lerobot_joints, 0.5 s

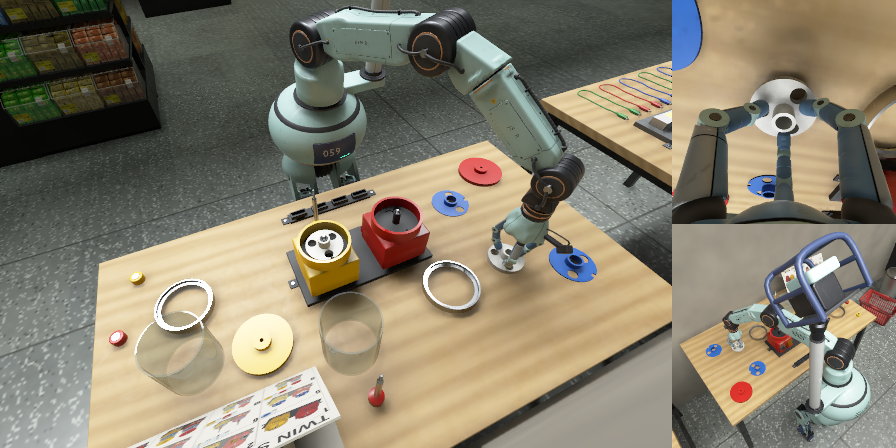R joints -22 66 54 -3 54 134, 599 251 31, 0 0 -100, -34 -94 0, 41, tips 0 -28 146, 25 14 147, -25 14 146. Torso joints 291. Base. Camera 877 -322 718, -61 24 -76, 39 92 -3
{"j1.pos": -21.8, "j2.pos": 65.6, "j3.pos": 54.5, "j4.pos": -3.2, "j5.pos": 53.7, "j6.pos": 133.7, "grip.pos": 29, "thumb_x.pos": 0.0, "thumb_y.pos": -28.1, "thumb_z.pos": 146.4, "index_x.pos": 24.5, "index_y.pos": 14.3, "index_z.pos": 146.7, "middle_x.pos": -24.8, "middle_y.pos": 14.2, "middle_z.pos": 146.4, "t1.pos": 290.7, "forward.pos": 0.0, "left.pos": 0.0, "turn_left.pos": 0.0}

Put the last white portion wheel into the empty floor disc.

{"j1.pos": -21.9, "j2.pos": 65.5, "j3.pos": 54.7, "j4.pos": -3.2, "j5.pos": 53.5, "j6.pos": 133.8, "grip.pos": 13, "thumb_x.pos": 0.0, "thumb_y.pos": -18.3, "thumb_z.pos": 145.9, "index_x.pos": 15.3, "index_y.pos": 8.5, "index_z.pos": 145.8, "middle_x.pos": -15.5, "middle_y.pos": 8.9, "middle_z.pos": 145.5, "t1.pos": 290.7, "forward.pos": -0.2, "left.pos": -0.2, "turn_left.pos": 0.0}
